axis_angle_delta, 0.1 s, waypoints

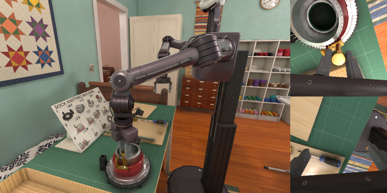R 324 -180 217, 0 0 -100, -98 -17 0, 110. L 518 515 170, 0 0 -100, -72 69 0, 25. Base. Camera 422 987 560, 4 -95 -32, -100 -4 0

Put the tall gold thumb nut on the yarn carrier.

right position: 0.0 0.0 0.0
left position: 0.0 0.0 -0.4; rotation: 0.13 0.90 -0.41 0.2; gripper: 0.0
base: 0.0 0.0 0.0
